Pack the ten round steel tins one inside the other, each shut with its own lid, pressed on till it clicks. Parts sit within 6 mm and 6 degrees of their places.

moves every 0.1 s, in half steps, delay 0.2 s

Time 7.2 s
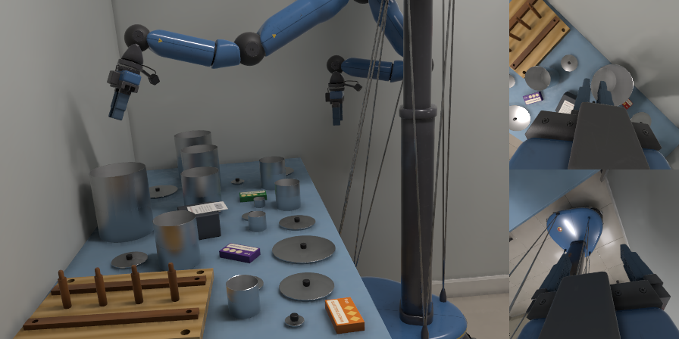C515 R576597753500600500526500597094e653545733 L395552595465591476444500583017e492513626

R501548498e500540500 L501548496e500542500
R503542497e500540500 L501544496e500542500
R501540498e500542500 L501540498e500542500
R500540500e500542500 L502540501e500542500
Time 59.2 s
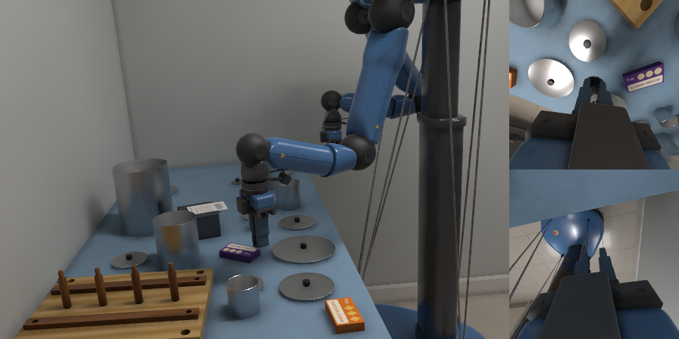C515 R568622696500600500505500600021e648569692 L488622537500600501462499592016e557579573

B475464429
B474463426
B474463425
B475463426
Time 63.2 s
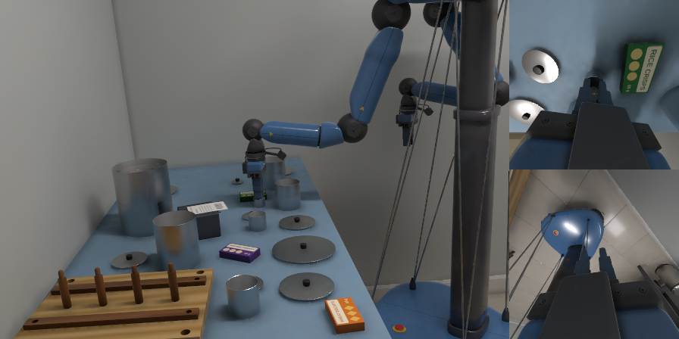C515 R645622741499600500558500582021e710569694 L491636651499600500518500598016e570580643

L501542498
hold
hold
L501522498
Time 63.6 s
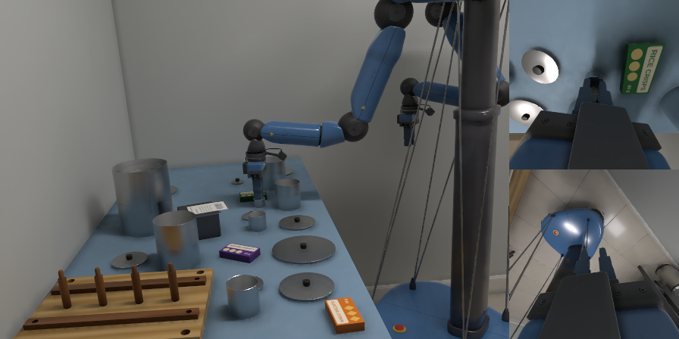C515 R646622741499600500558501582021e710569694 L491636651499600500518500598016e570579643

L501502498
L501476496
L500450484500498500500
L501436456500494500500
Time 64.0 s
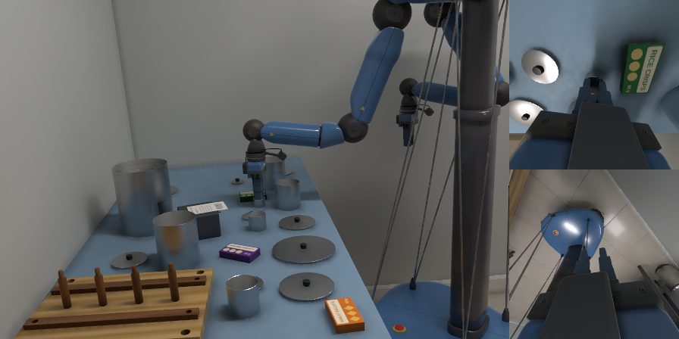C515 R644622741500600500558500582021e710569694 L490634650500600500518500598016e570580643

L500440426500490500500
L497450408500486500500
L494458403501484498500
L492466399498484499500
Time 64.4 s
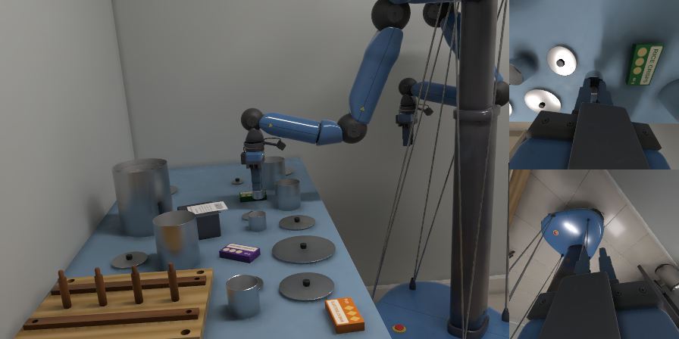C515 R645622741500600500558500582021e710569694 L490623639499600500513500599016e569579638

L493472397498486499500
L499486397500486500500
L499500402500486500500
L500512423497488500500
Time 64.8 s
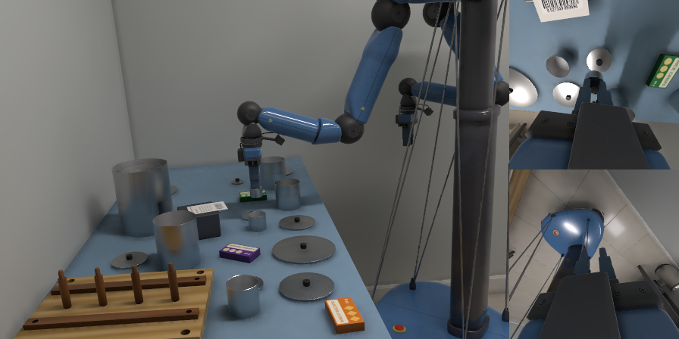C515 R645622741500600500558500582021e710569694 L489616613500600501499499600016e564577631

L499516449497492500500
L499512476
hold
hold
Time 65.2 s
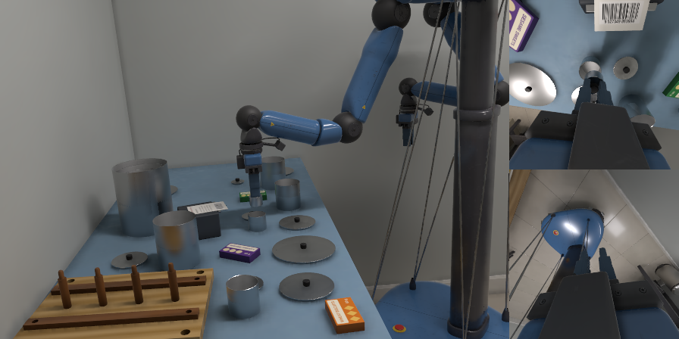C515 R645622740500600500558500582021e710569694 L489618601500600500493500600016e563576626

hold
hold
hold
hold
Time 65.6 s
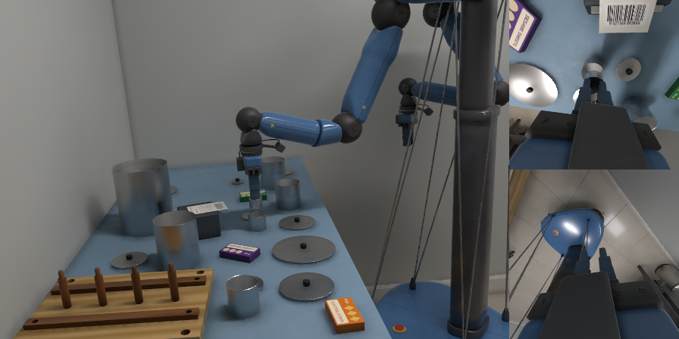C515 R645622741500600500558500582021e710569694 L489618601500600500493500600016e563576627

L500500503
hold
L500500500
hold
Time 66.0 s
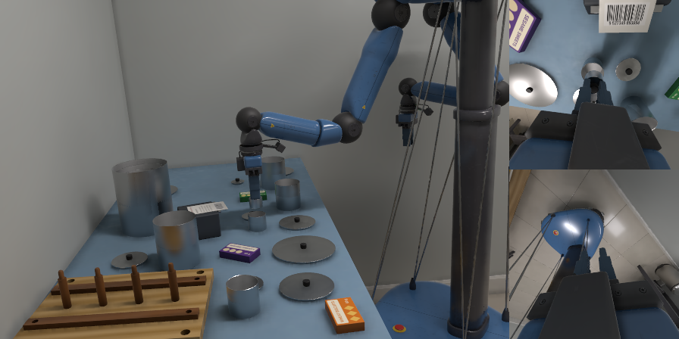C515 R645622741500600500558500582021e710569694 L489618601500600500493500600016e563576627

hold
L500506497
L500512494
L501520496
L501524498
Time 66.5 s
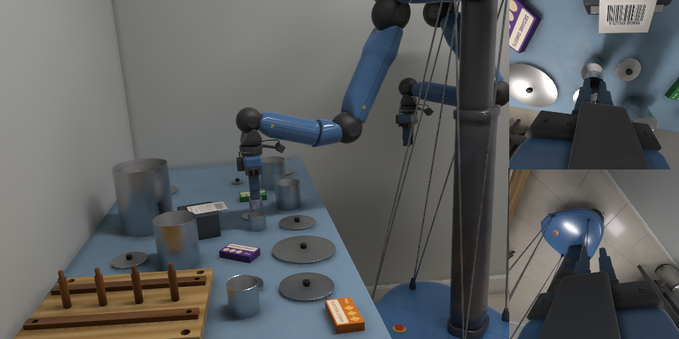C515 R645622741500600500558500582021e710569694 L488619601500600500493500600016e563576626

L500526500
L500526500
L500530500
L500534500
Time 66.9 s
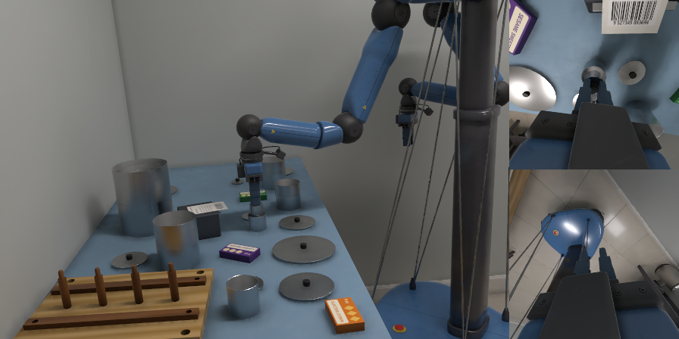C515 R645622741500600500558500582021e710569694 L488625600500600500493500600016e564576627

L500534500
L500530500
L502522501
L502514501
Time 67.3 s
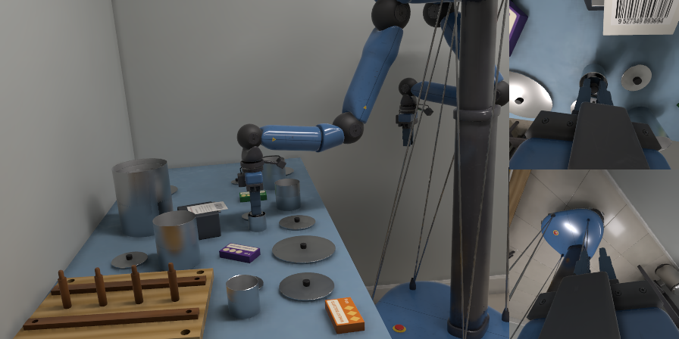C515 R645622741500600500558500582021e710569694 L488632600500600500493500600016e564576627

L500506500
hold
hold
hold
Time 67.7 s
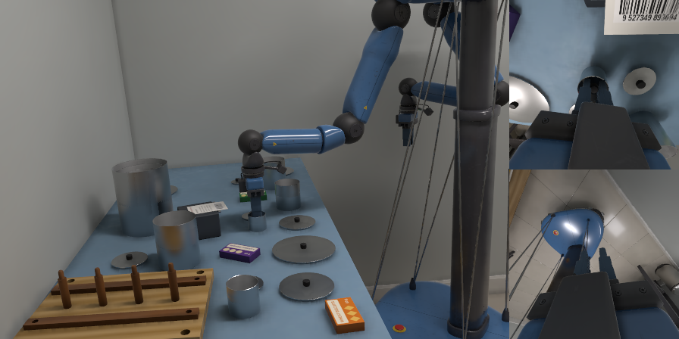C515 R645622741500600500558500582021e710569694 L489635600500600500493500600016e564576627

L500502500500500500510
L500502500500500500503
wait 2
L498498499
L498492499
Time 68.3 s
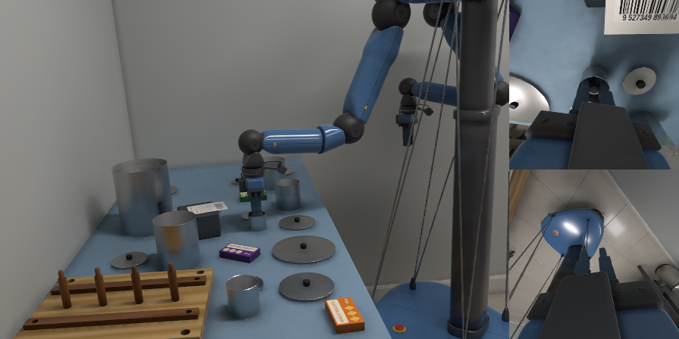C515 R645622741500600500558500582021e710569694 L489635600500600500493500600019e564576627

L500480500
L500468500
L502462501
L500464500
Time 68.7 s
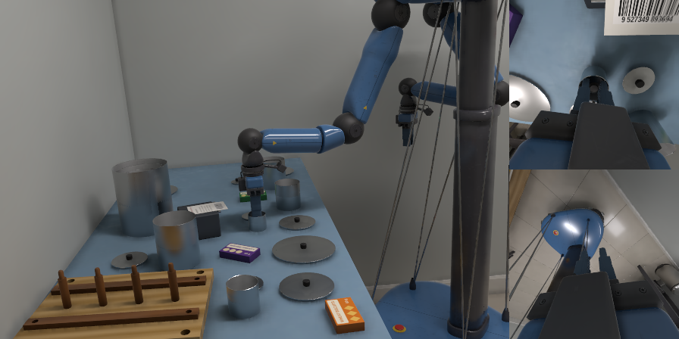C515 R645622741500600500558500582021e710569694 L489632600500600500493500600019e564576627

L500474500
hold
hold
hold
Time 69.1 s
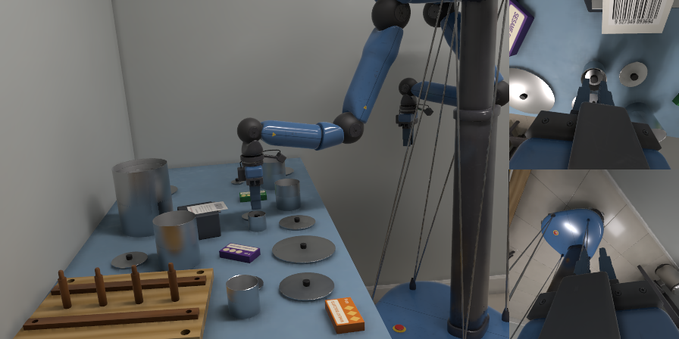C515 R645622741500600500558500582021e710569694 L489625600500600500493500600019e564576627

L497500516502500501513
L494500537500500503500
L490502565500500506500
L484502586499502507500
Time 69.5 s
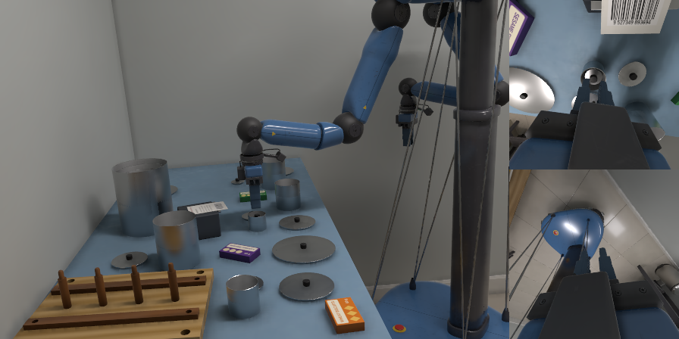C515 R645622741500600500558500582021e710569694 L488625603499600500493500600019e564577628

L482502595499502510500
L482504598499500510500
L484504599499500510500
L484502599499500510500
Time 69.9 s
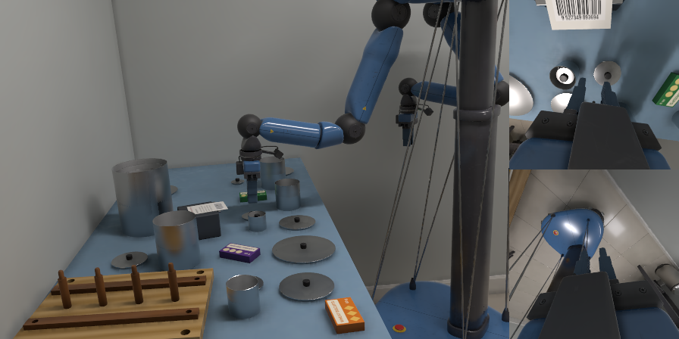C515 R645622741500600500558500582021e710569694 L485626622493600500494500600032e567579635

L482502598501500511500
L484502599501502511500
L483502601499502510500
L483502601499500510500
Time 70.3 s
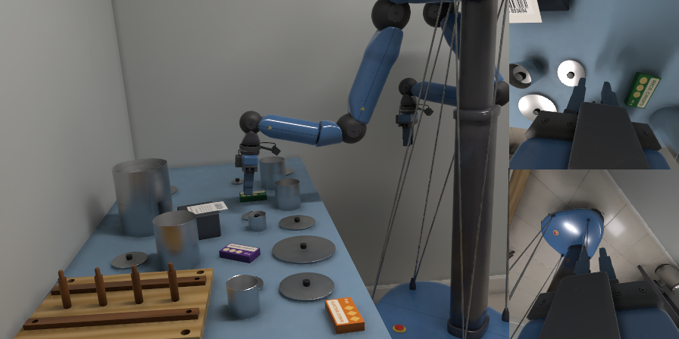C515 R645622741500600500558500582021e710569694 L481627646484599499494500600032e569579642

L482500598501500511500
L482500598501502511500
L482500598501502511500
L484502599501500511500
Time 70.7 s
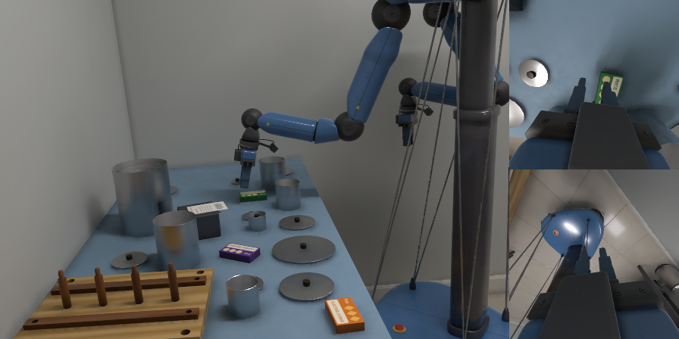C515 R645622741500600500558500582021e710569694 L477627669477597498495500600032e567578649

L483502601501500511500
L483504601499502510500
L481504599499502510500
L482504598501500511500
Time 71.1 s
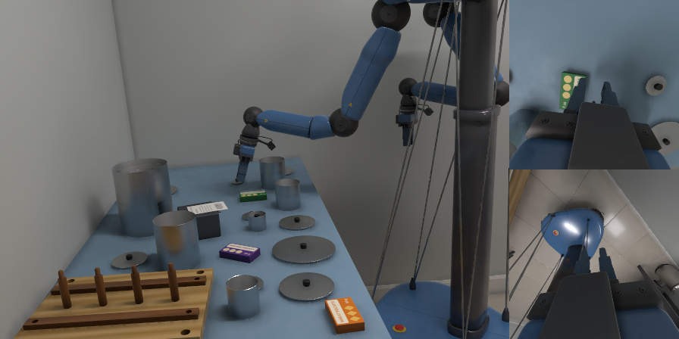C515 R645622741500600500558500582021e710569694 L473628691469595498495501600032e563575658

L484506596501500511500
L484508589501502508500
L489508569500502506500
L494508544500500506500
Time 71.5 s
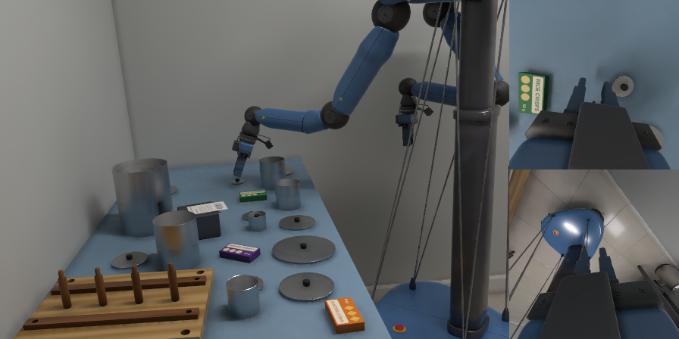C515 R645622741500600500558500582021e710569694 L469630712462592498496500600032e558569669

L497504521
hold
hold
hold
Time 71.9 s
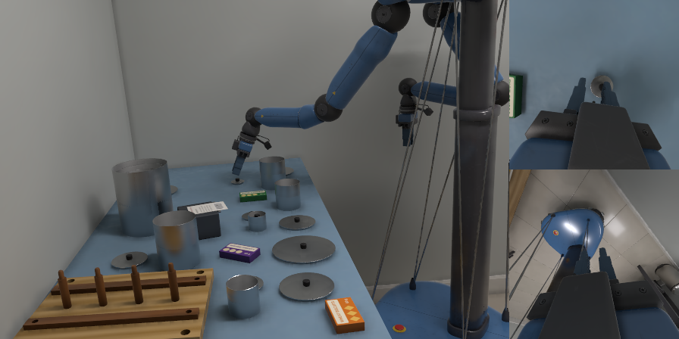C515 R645622741500600500558500582021e710569694 L468631718460591498495500600032e556566673

L497506513
L494512526500500503500
L495516527
L497522519500500503500
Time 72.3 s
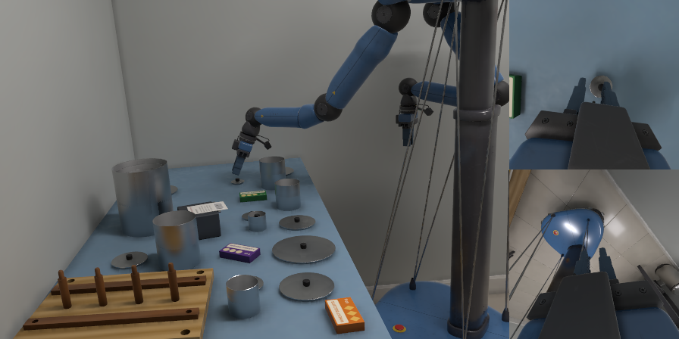C515 R645622740500600500558500582021e710569694 L468632720459591498496500600032e555564675

L498526509
L500526503
L500522500
L500518500
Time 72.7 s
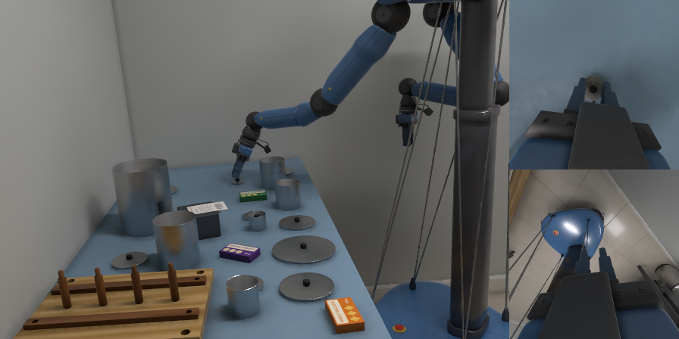C515 R645622741500600500558500582021e710569694 L467638724458591498495500600032e552561678

hold
hold
L501502498500500500468
hold
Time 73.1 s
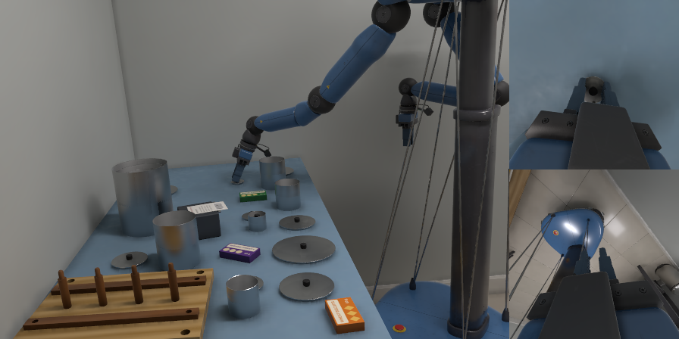C515 R645622741500600500558500582021e710569694 L467640724458591498496500600032e552560678

hold
hold
hold
hold
hold
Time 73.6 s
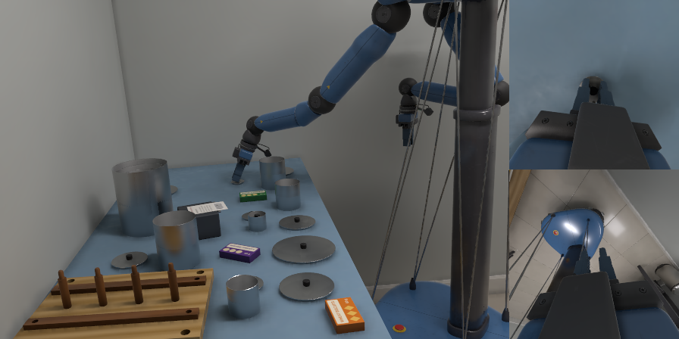C515 R645622741500600500558500582021e710569694 L467640724458591498496500600016e552560678

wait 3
L501484498
L501466493
L504452474
L513452448
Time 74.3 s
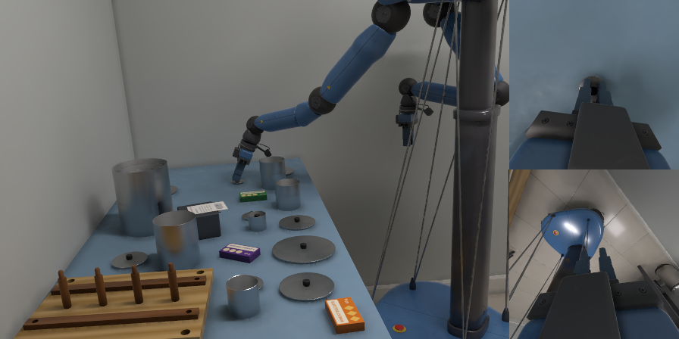C515 R645622741500600500558500582021e710569694 L467636723458591498496500600015e553562677

L524460423500498500500
L526468404
L526478399500496500500
L527484397
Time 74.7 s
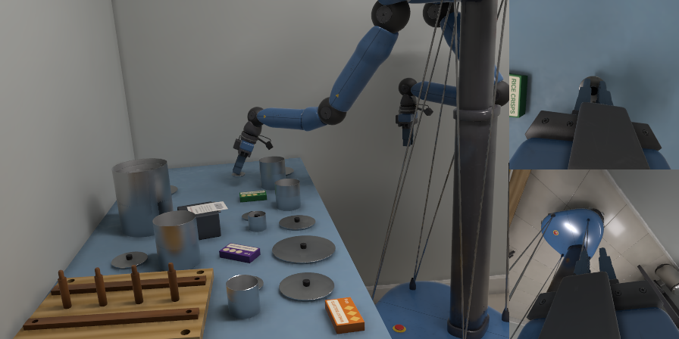C515 R645622741500600500558500582021e710569694 L472627708458591498495499600015e563573665

L529488398498496499500
L527490397498496499500
L527490397
L529490398499496502500
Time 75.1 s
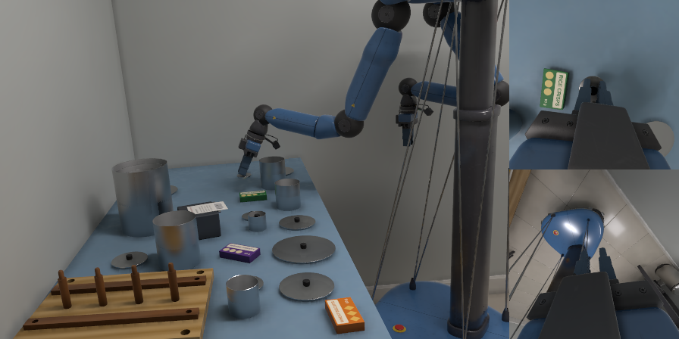C515 R645622741500600500558500582021e710569694 L478624685458591497492500600015e574580652

L527490400
L525492406500496500500
L520494427
L513496451498498499500
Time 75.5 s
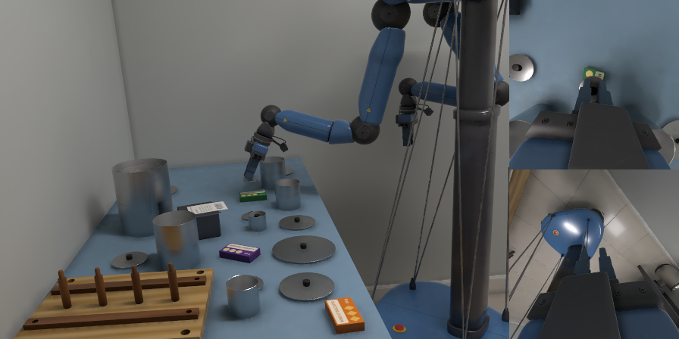C515 R645622741500600500558500582021e710569694 L483622666458590497491499600015e584583644

L505498475
L502500494
hold
hold
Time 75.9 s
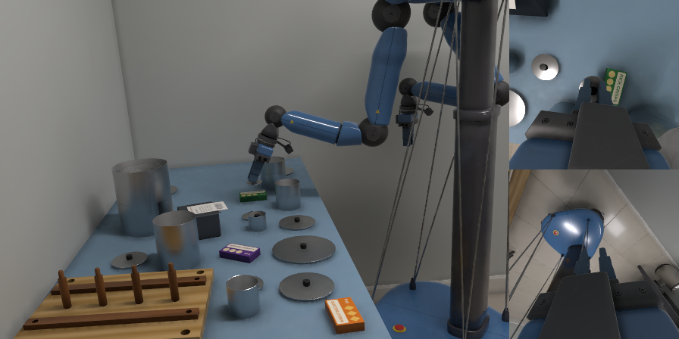C515 R645622741500600500558500582021e710569694 L485622657458591496489500599015e587584643

hold
B497503500
B493509500
B487516500
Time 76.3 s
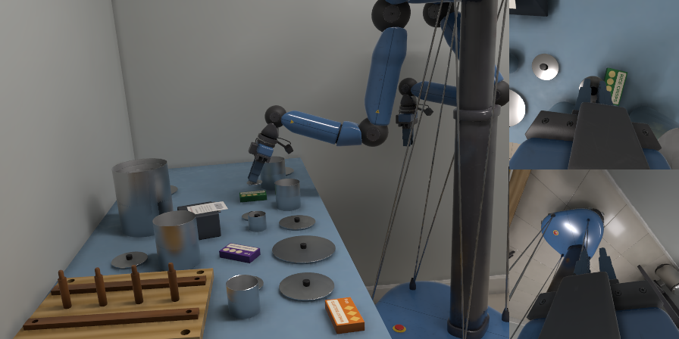C515 R645622740500600500558500582021e710569693 L486622656458591495489500599015e587584642

B482522500
B478526501
B475530501
B473533501
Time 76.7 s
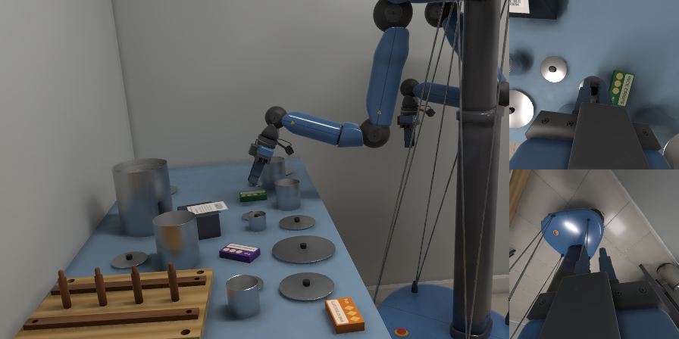C515 R645622731500600500558500582021e710569682 L486622647458591495489500599015e587584631

B472535500
B472535500
B472534501
B473532501
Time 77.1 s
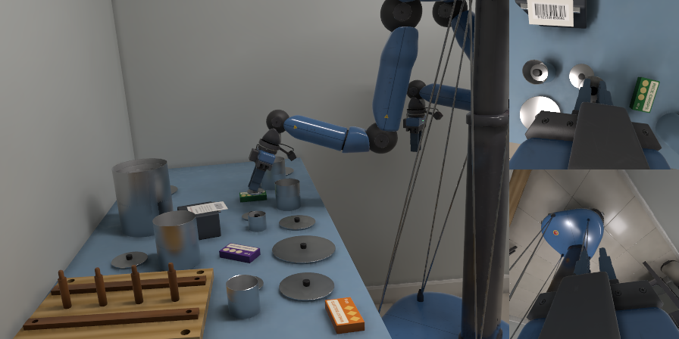C515 R645622712500600500558500582021e710569663 L486622627458591495489500599015e587584611

B475530501
B479526500
B483521500
B487515500
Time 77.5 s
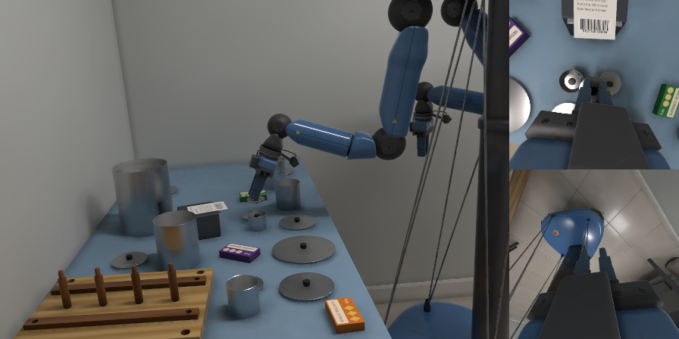C515 R646622691500600500557500582021e711569645 L487622606458591496489500599015e588584593

B492509500
hold
hold
hold
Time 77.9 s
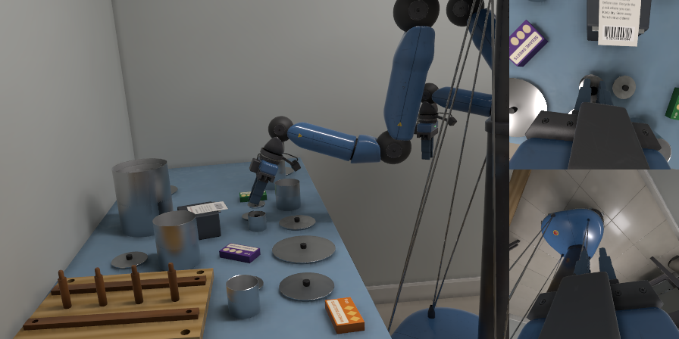C515 R646622685500600500558500582021e711569639 L487622600458591496489500599015e588584587

hold
hold
hold
hold
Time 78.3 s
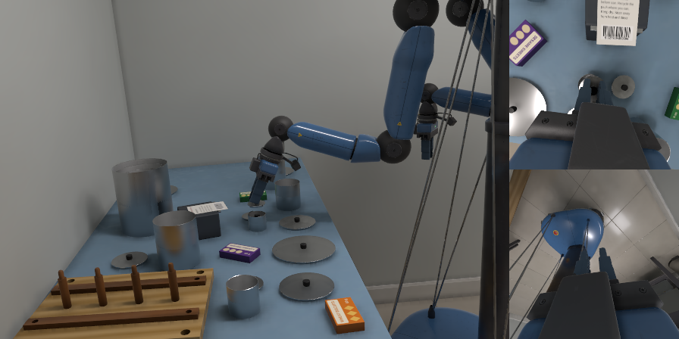C515 R646622686500600500558500582021e711569640 L487622602458591495489500599015e588584588

hold
hold
hold
L500502497
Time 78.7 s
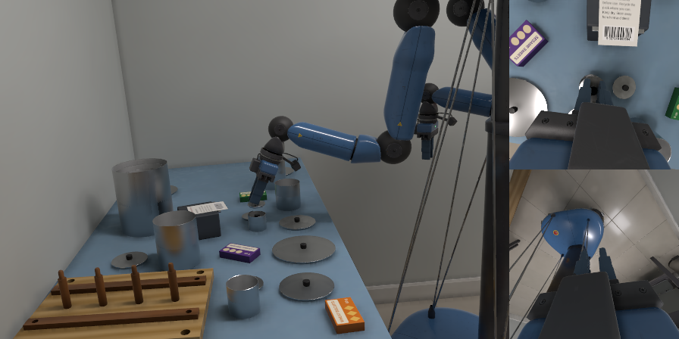C515 R646622686500600500558500582021e711569639 L487622601458591495489500599015e588584588

L498506493
L498508493
L498508496
L500508500
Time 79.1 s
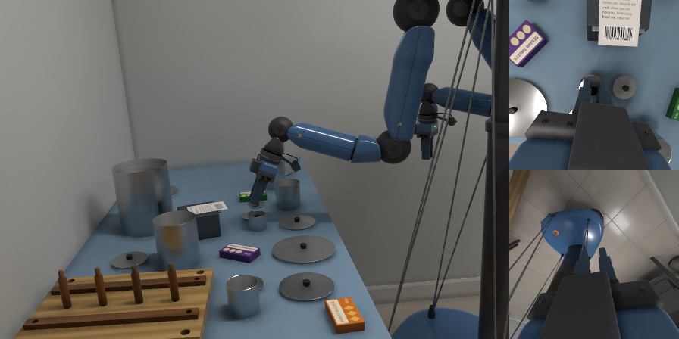C515 R646622686500600500558500582021e711569639 L486623600458591495489500599015e588584587

L500508500
L500508500
L500508500
L501510498
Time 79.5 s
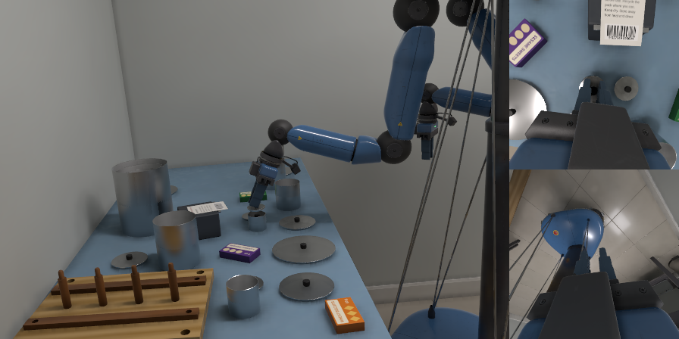C515 R646622686500600500558500582021e711569639 L486624600458591495489500599015e588584587

L501510498
L500508500
L499508502
L500508500
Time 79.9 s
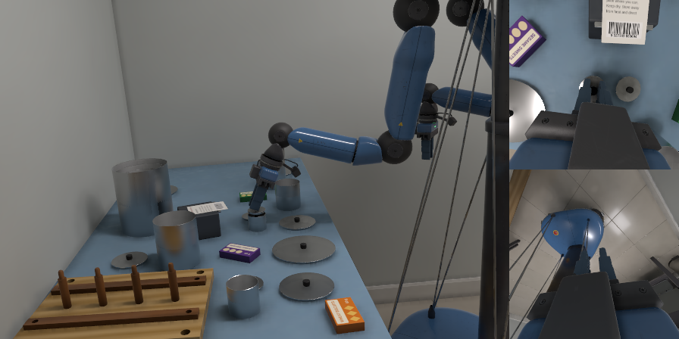C515 R646622686500600500558500582021e711569639 L486627600458591495489500599015e589584587

L500508500
L500510500
L500510500
L500514500
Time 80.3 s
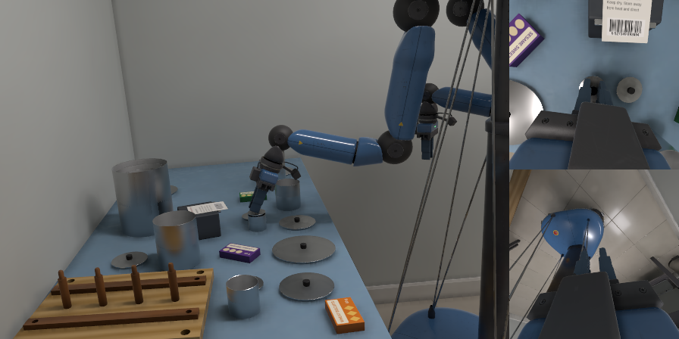C515 R646622686500600500558500582021e711569639 L486629600458591495489500599015e589584587

L503522500
L501532498
L501542498
L501542498
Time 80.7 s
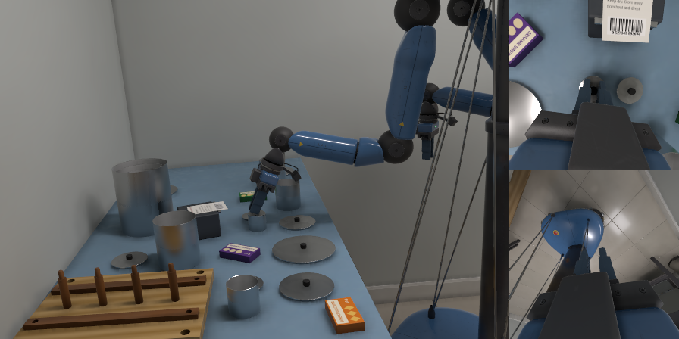C515 R646622686499600500557500582021e711569639 L486629600457590495489500599016e589584587

hold
hold
L501524498
L501506498
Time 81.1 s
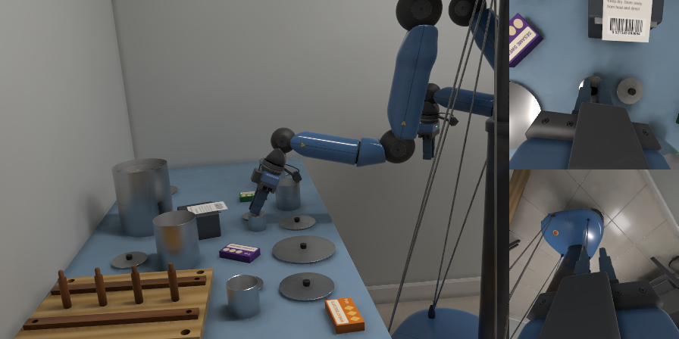C515 R647622686499600500557500582021e711569639 L486629600456590495489500599016e589584587

L501488498
L501472496
L497466479
L497472458500502500500
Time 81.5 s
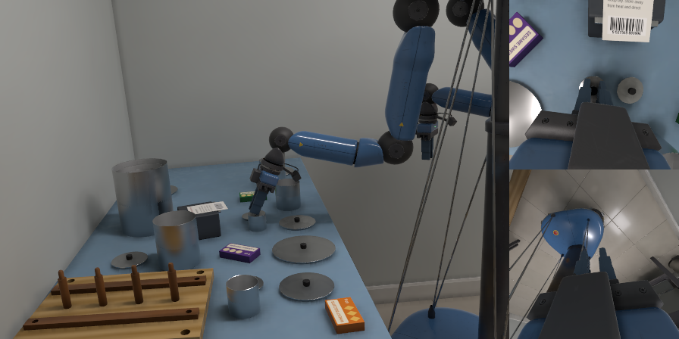C515 R645622686500600500558500582021e711569639 L486628600458591495489500599016e589584587

L493474431
L488474409500502500500
L485476400500502500500
L488476400499504502500
